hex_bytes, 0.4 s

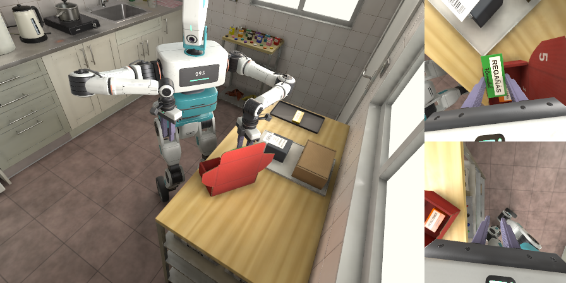R -140 769 827, -1 100 0, -80 -1 59, 32. L 214 812 798, 1 100 1, 41 0 -91, 55. Base. Camera 932, 6 69 72, 100 -8 0

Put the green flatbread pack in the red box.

800800800800800800C0F40691C8F38077FA80897B800800800
